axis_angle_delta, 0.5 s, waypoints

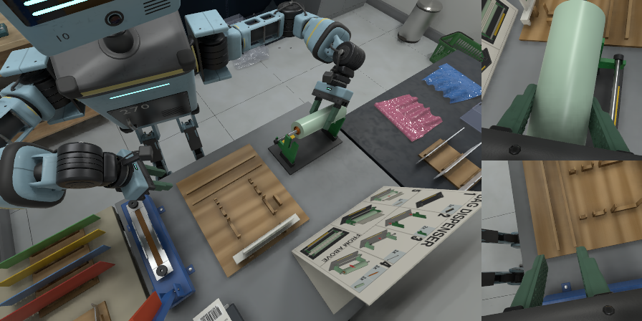R 428 -7 214, -10 49 -86, 98 21 1, 36. L 375 509 166, 44 -50 -75, -90 -23 -37, 58. Base. Camera 736 94 758, -46 18 -87, 35 94 0

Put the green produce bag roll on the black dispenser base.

right position: 0.0 0.0 0.0
left position: -0.1 0.5 -1.2; rotation: 0.35 -0.78 0.52 0.1; gripper: 4.8
base: 0.0 0.0 0.0
